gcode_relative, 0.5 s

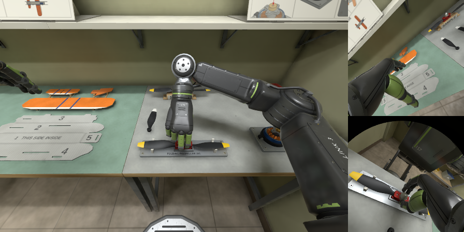R 353 -30 54, 0 1 -100, -100 9 0, 22, tips 16 29 124, 24 66 125, 6 66 125, -10 40 66, -21 39 59. L 334 370 219, 0 0 -100, -100 0 0, 96, tips 15 12 123, 21 -106 124, 4 -106 125, -13 -107 122, -28 -104 102. Base. Head 0 43. Camera 104 3 395, 73 0 -68, 0 -100 0

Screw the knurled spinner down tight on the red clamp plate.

T1 G91 G1 X-0.3 Y0.2 Z0.6 A0.2 B-0.3 C-7.2 S4.2
T1 M100 (thumb) 0.3 6.5 -2.0
T1 M100 (index) -1.1 -4.8 -1.0
T1 M100 (middle) 0.0 -4.9 -0.7
T1 M100 (ring) 0.4 -0.2 -4.0
T1 M100 (little) 0.7 1.1 -3.2
T2 G91 G1 X-0.2 Y-0.3 Z0.1
